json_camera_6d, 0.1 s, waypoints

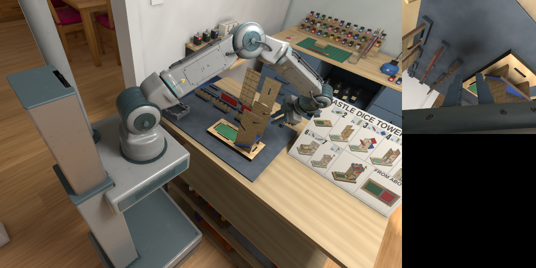R 322 -65 980, -48 31 82, -8 92 -39, 22. Base. Camera 754, 9 -70 -71
{"arm": {"position": [0.322, -0.065, 0.980], "rotation": [0.873, 0.253, 0.417, -0.078, 0.916, -0.394], "gripper": 0.022}, "base": [0.000, 0.000, 0.000]}

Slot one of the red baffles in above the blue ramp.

{"arm": {"position": [0.304, -0.089, 1.023], "rotation": [0.874, 0.484, 0.053, -0.362, 0.719, -0.593], "gripper": 0.022}, "base": [0.000, 0.000, 0.001]}
